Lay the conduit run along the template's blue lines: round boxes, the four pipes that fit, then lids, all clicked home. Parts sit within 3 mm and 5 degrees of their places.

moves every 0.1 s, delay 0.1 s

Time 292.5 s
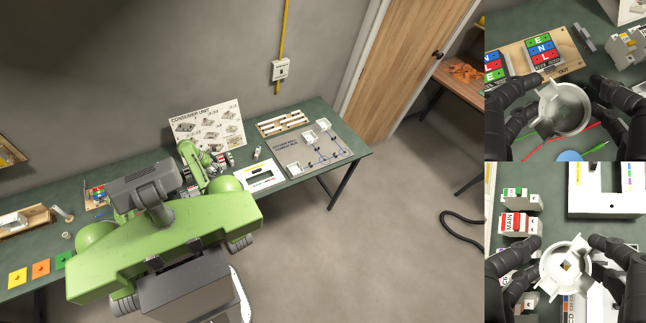C553 R463788461545587522545500411049t518467647i518533647m482534647r482466646e470757384 L372787428500574567600500499050t518533647i518467647m482465647r482535647e393774320

B497435501
B497433501
Lr500468490 B497432501
Lm500534489 B497430501
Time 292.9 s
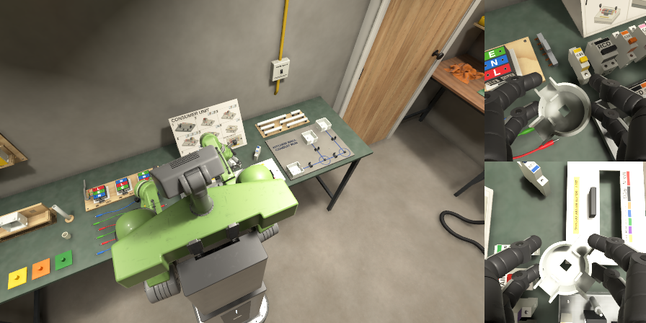C553 R488788472545587523545500411049t518467647i518533647m482534647r482466646e495757394 L398787439500574567600500500050t518533647i518467647m482465647r482535647e419774330

B497429501
B497429501
Lr500467490 B497429501
B497428501
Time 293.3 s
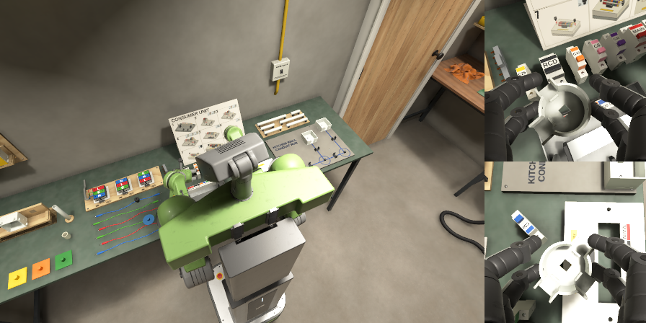C553 R517788484544587523545500411049t518467647i518533647m482534647r482466646e523757406 L426787450500574567600501500050t518533647i518467647m482465647r482535647e447774341

Lm500535489 B497428501
B497428501
Lr500466489 B497428501
Lm500535488 B497428502
